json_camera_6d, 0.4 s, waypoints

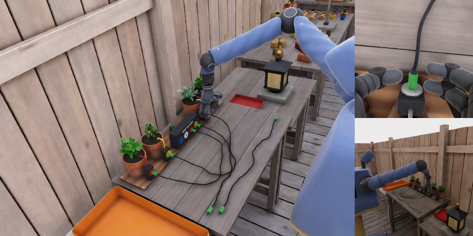R 187 -18 1723, 12 81 58, -52 55 -66, 34, tips 0 -29 158, 15 27 159, -15 27 160. Base. Camera 1913, -12 -81 -58
{"arm": {"position": [0.187, -0.018, 1.723], "rotation": [0.845, 0.223, -0.487, -0.522, 0.546, -0.655], "gripper": 0.034, "thumb": [0.000, -0.029, 0.158], "index": [0.015, 0.027, 0.159], "middle": [-0.015, 0.027, 0.160]}, "base": [0.000, 0.000, 0.000]}

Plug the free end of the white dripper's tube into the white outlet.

{"arm": {"position": [0.184, -0.024, 1.682], "rotation": [0.841, 0.229, -0.490, -0.528, 0.547, -0.650], "gripper": 0.033, "thumb": [0.000, -0.028, 0.159], "index": [0.015, 0.027, 0.160], "middle": [-0.015, 0.028, 0.160]}, "base": [0.000, 0.000, 0.000]}
